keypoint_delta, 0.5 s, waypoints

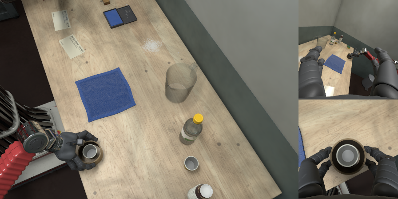R -188 889 215, 55 84 2, 2 1 -100, 77, tips 19 -47 147, 18 46 147, -18 47 147, -18 -47 147. L -316 549 766, 52 10 -85, -74 -43 -51, 126, tips 18 74 147, 18 -74 147, -18 -74 147, -18 74 147. Camera 924, 3 90 44, 100 -4 0

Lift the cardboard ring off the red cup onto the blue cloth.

R501486500500500483499500518t500504500i500485499m500485499r500515499 L500500500
